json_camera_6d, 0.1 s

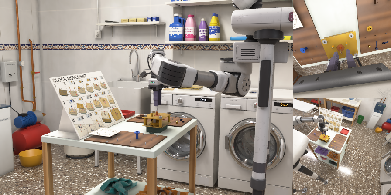R 52 27 1592, 0 99 16, 41 -15 90, 24. Base. Camera 403, 0 -99 -16
{"arm": {"position": [0.052, 0.027, 1.592], "rotation": [-0.912, -0.063, 0.404, 0.409, -0.148, 0.900], "gripper": 0.024}, "base": [0.000, 0.000, 0.000]}

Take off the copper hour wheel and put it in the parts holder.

{"arm": {"position": [0.051, 0.029, 1.586], "rotation": [-0.912, -0.060, 0.405, 0.409, -0.144, 0.901], "gripper": 0.024}, "base": [0.000, 0.000, 0.000]}
